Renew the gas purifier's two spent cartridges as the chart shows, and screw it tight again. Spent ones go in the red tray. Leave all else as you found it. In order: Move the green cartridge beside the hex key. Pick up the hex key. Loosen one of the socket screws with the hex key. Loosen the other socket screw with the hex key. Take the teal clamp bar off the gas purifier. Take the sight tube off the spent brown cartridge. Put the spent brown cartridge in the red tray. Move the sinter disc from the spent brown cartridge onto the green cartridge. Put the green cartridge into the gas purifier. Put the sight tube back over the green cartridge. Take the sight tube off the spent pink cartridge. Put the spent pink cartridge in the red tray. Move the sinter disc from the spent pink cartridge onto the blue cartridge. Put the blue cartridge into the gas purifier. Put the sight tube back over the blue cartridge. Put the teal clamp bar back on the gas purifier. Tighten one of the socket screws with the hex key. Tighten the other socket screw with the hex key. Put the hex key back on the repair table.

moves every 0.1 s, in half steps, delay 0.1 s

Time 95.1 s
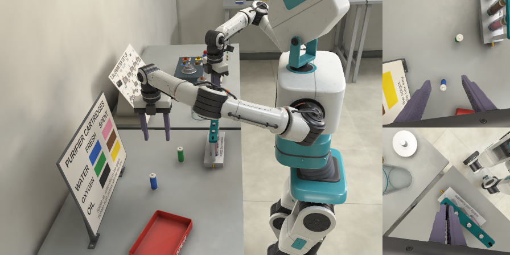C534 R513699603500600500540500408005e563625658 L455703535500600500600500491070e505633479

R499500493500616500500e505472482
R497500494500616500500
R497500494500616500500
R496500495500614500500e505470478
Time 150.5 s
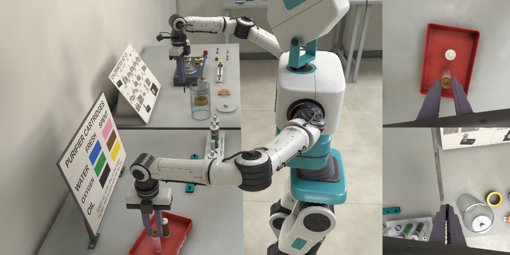C534 R476690630500600500533500594004e546639651 L458729446500600500600500491023e530651425

L494450549
L491454572
L486466590
L486476599e459472548
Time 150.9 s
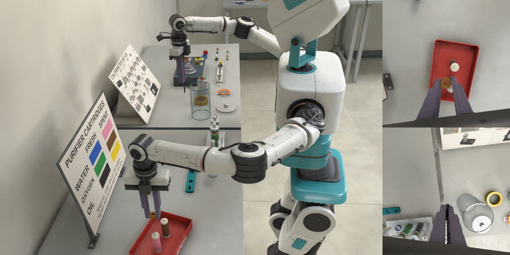C534 R476690630500600500533500594004e546639651 L456720458500600500600500491023e527648428

L487482602
L487486602
L487492602
L485496601
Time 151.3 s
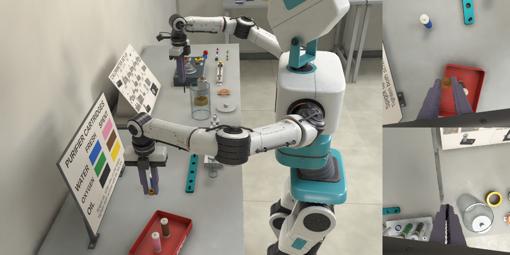C534 R476690630500600500533500594004e546639651 L453716481500600500600500491023e518643439

L485500601
L485506601
L488514600e467498575
L487524593
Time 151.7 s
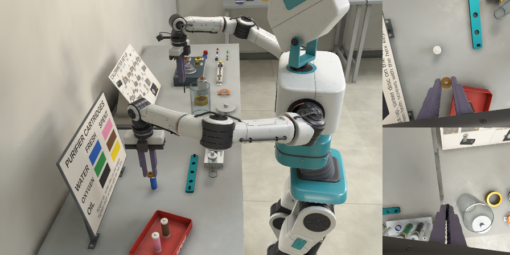C534 R476690630500600500533500594004e546639651 L450717506500600500600500492023e507642458

L487530579
L493532553
L497530523
L499518506
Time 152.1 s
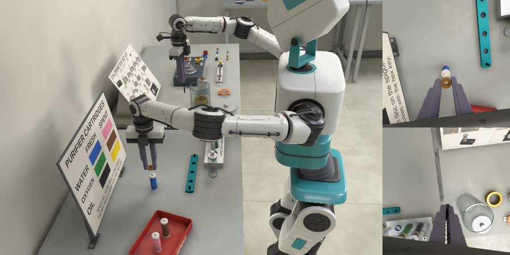C534 R476690630500600500533500594004e546639651 L448724518500600500600500491023e503645468

hold
hold
L501516503
L503532506
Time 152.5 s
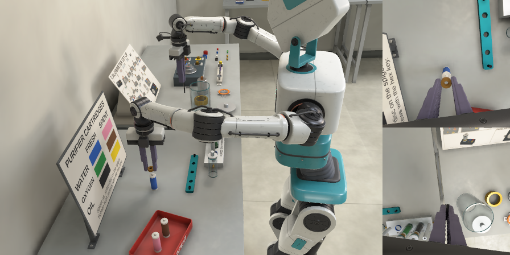C534 R476690630500600500533500594004e546639651 L448725518500600500600500491023e503646468

L503532504
L499520502
L500514500
L500512500
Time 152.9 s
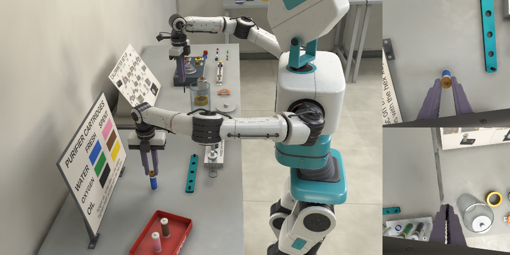C534 R476690630500600500533500594004e546639651 L448731519500600500600500491023e502648469

hold
L500502500
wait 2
L500502500500500500510
L500502500500500500509
hold
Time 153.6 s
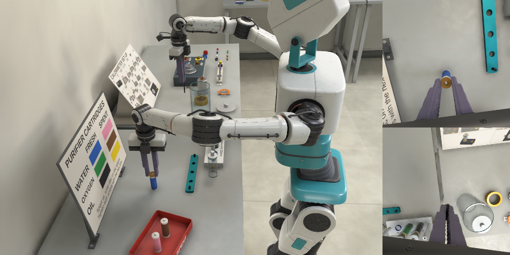C534 R476690630500600500533500594004e546639651 L448732519500600500600500491023e502649469

hold
L500500500
hold
L500508500
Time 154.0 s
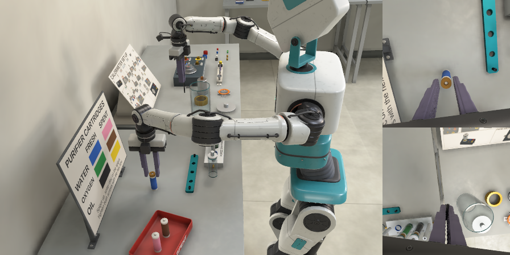C534 R476690630500600500533500594004e546639651 L448732519500600500600500491032e502649469

L499526502
L499534502
L500526500
L500514500
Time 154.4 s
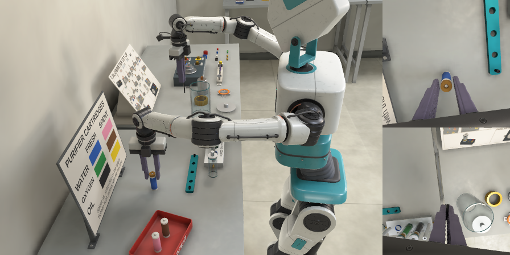C534 R476690630500600500533500594004e546639651 L448737519500600500600500491032e502651469

hold
hold
L500500500500500500485
hold
hold
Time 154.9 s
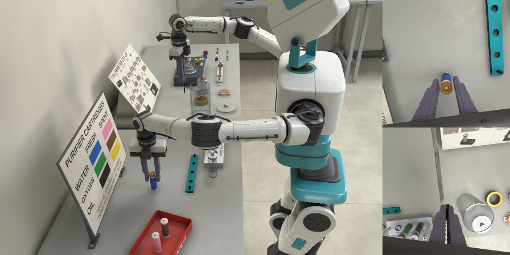C534 R476690630500600500533500594004e546639651 L448739519500600500600500491032e502652469

hold
hold
hold
L501478503500500500491
L507456508
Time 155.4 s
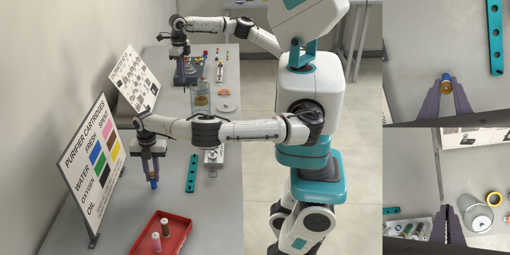C534 R476690630500600500533500594004e546639651 L448738519500600500600500491023e502651469

L525448529
L545456551e504464514
L558466569
L568478577
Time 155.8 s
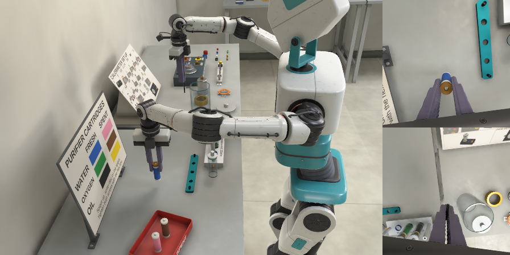C534 R476690630500600500533500594004e546639651 L453729525499600500600501491023e503646470

L572488577
L574494578
L577496577
L578498575e502482547
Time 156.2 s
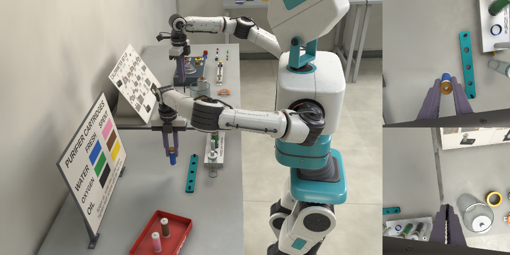C534 R476690630500600500533500594004e546639651 L469726542499600500600501492023e503642477

L581502570
L583504565
L588504556
L590502543
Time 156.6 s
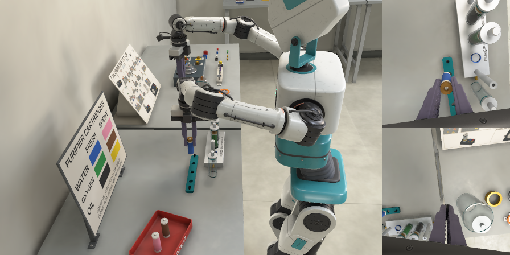C534 R476690630500600500533500594004e546639651 L487726558499600500600501492023e503638488

L586502521
L577506500
L550518495
L522526496
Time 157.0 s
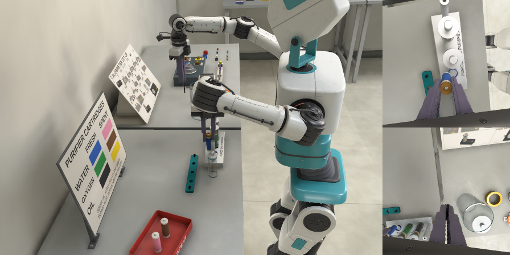C534 R476690630500600500533500594004e546639651 L505727564499600500600501491023e505635492

L507526499
L502518501
L500510500
hold
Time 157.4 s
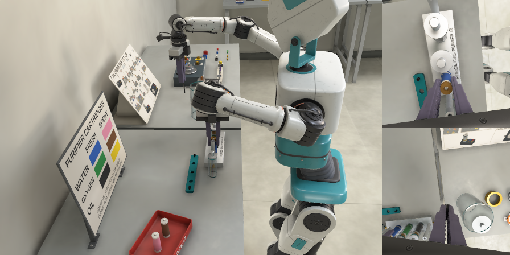C534 R476690630500600500533500594004e546639651 L508732563500600500600500492023e504638493

hold
L500500500500500500513
hold
hold
hold
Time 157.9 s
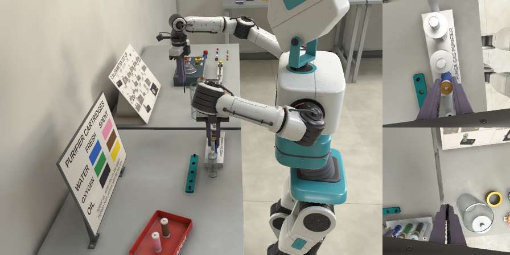C534 R476690630500600500533500594004e546639651 L508732563500600500600500492036e504638493

L500496500
L500478500e505482498
L501454498
L500436491507500499500
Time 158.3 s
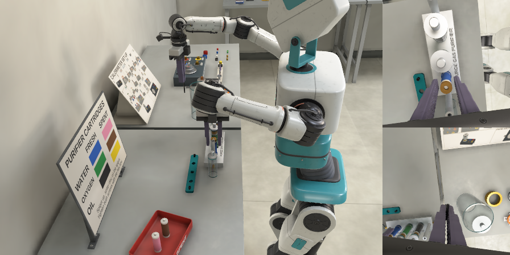C534 R476690630500600500533500594004e546638651 L508729563500600500600500492036e505634492

L498430478517500498519
L494436456527500496500
L493450433530500495536
L493468419531500496500
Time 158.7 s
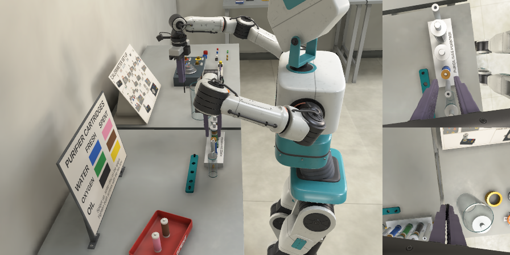C534 R476690630500600500533500594004e546639651 L508716558501599512600500492036e506631477

L492486417530500498500
L493508428527500496500
L495528445522500496500e545548406
L497534471514500499500e528534447
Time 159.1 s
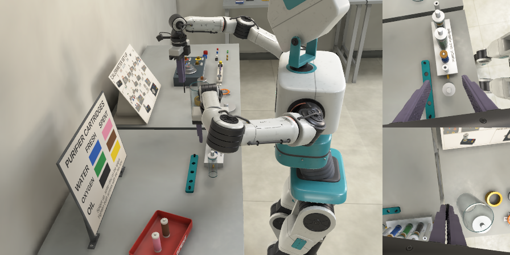C534 R476690630500600500533500594004e546639651 L506713540503593537600500492072e518642439

L498530490507500499500
L501518498
L500506500
hold
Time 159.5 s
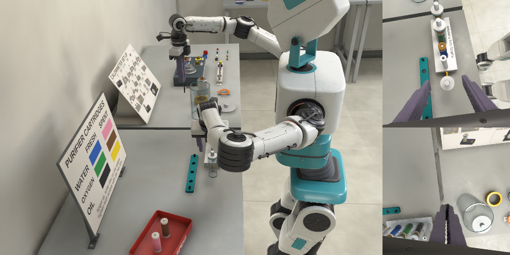C534 R476690630500600500533500594004e546638651 L506719537503591542600500491072e519646436

hold
L500522500500500500487
L500548500500500500476
L501574498
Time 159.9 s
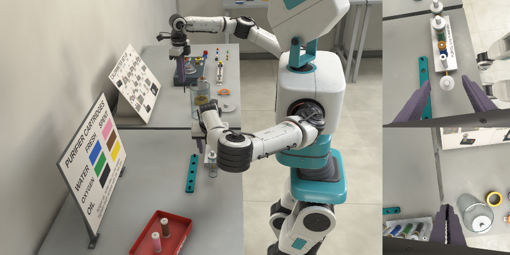C534 R476690630500600500533500594004e546639651 L506724537503591542600500491062e518648437

L501586498500500500482
L500570500e488524510
L500546500e492512507
L500522500
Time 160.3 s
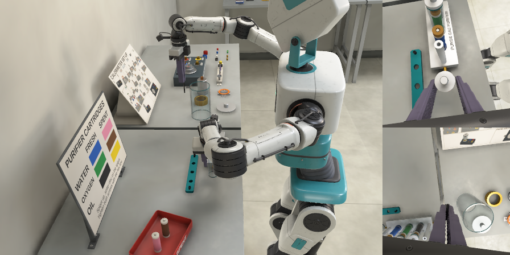C534 R476690630500600500533500594004e546639651 L506738537504591542600500491044e516653438

hold
hold
L500500500500500500485
hold
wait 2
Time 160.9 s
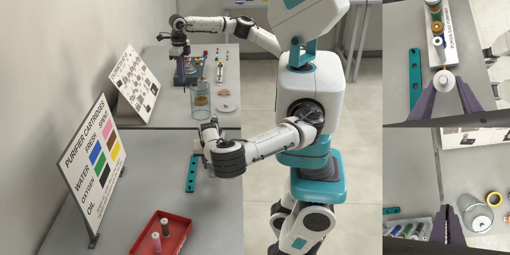C534 R476690630500600500533500594004e546638651 L506740537504591542600500491044e515653439

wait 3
L500500500500500500490
hold
hold
L500472500
L500442500
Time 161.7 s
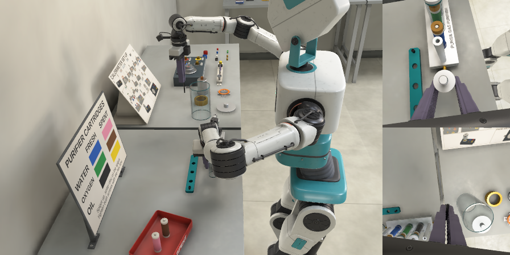C534 R476690630500600500533500594004e546638651 L506739537504591542600500491035e515653439

L500416504
L502400510
L501394519e507452508
L503398529e500448521
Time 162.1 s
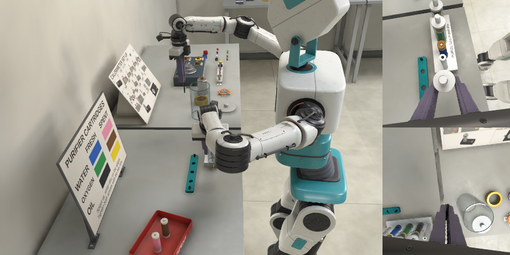C534 R476690630500600500533500594004e546638651 L506720539503591542600500492035e518647437

L505406546e489450537
L507418560
L507448572
L507484576
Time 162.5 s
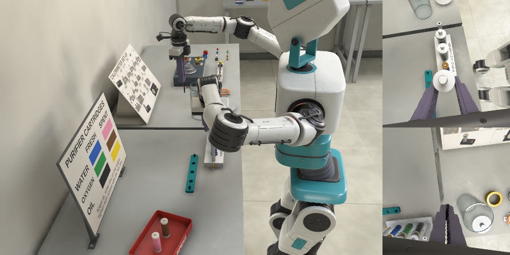C534 R476690630500600500533500594004e546639651 L507700549504591542600500491035e516636445

L505526568
L502562551e475510552
L501586528e480520534
L502594510e482534517
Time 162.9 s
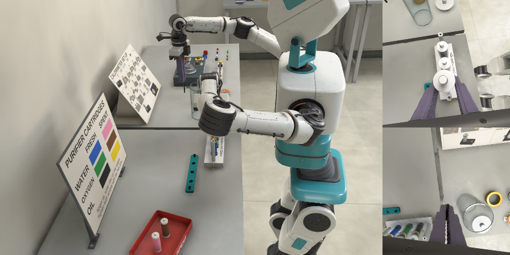C534 R476690630500600500533500594004e546639651 L508708563504591541600500491035e509634460

L500594500e483540511
L501588498e485538512
L501566498e489530512
L500542500e494518508
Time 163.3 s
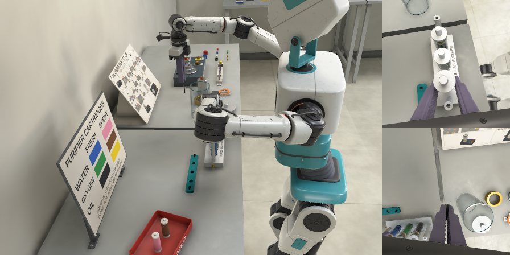C534 R476690630500600500533500594004e546639651 L509728563504591542600500491035e505642463

L498524499
L501516498
L501510498
hold
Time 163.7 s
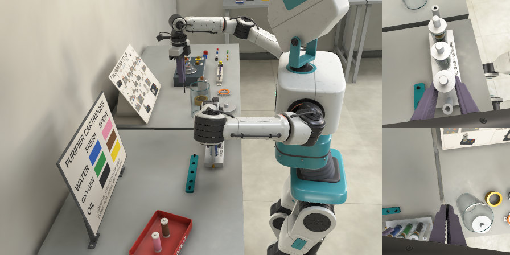C534 R476690630500600500533500594004e546639651 L508733563504591542600500491035e504645465

hold
L500500500500500500517
hold
hold
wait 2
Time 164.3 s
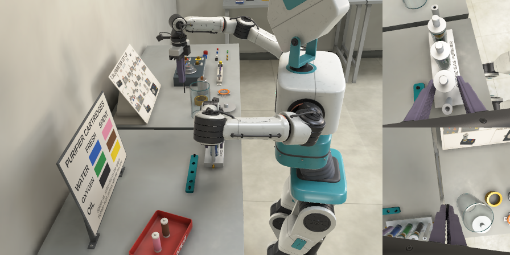C534 R476690630500600500533500594004e546639651 L508733563504591542600500491052e504645465

hold
L500488500
L500464500
L500440500
L500422500
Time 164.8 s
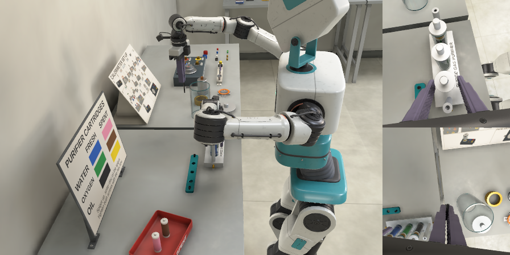C534 R476690630500600500533500594004e546639651 L508728563504591542600500491052e505642463

L490422493496500500500
L479432480488500501500
L462454464481500501503e511468501
L443482449478500502500e507480499
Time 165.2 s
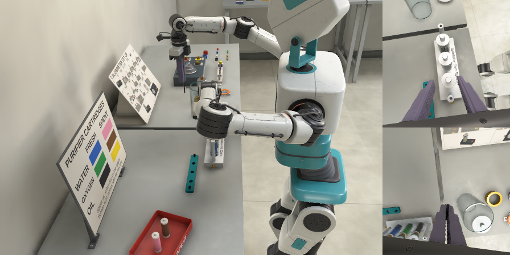C534 R476690630500600500533500594004e546639651 L505712560503593537600500491052e508635461

L434512440477500501508
L435542439477500501500
L443564445476500503512
L455580456476500503500
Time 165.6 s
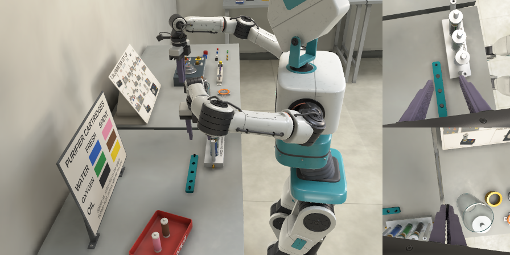C534 R476690630500600500533500594004e546639651 L493715549503597523600499491060e508636461

L467588469476500503500
L480588478478500504500e482522547
L489574487482500504500e486518543
L496550495489500503500e491516529
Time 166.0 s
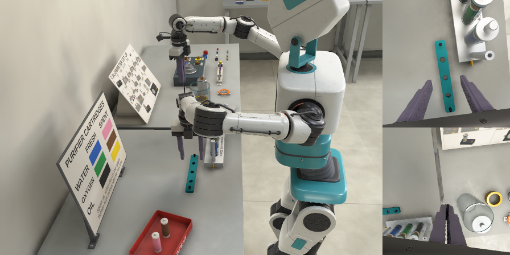C534 R476690630500600500533500594004e546639651 L486734541501600505600499491064e504642469

L499528497e495510513
hold
hold
hold
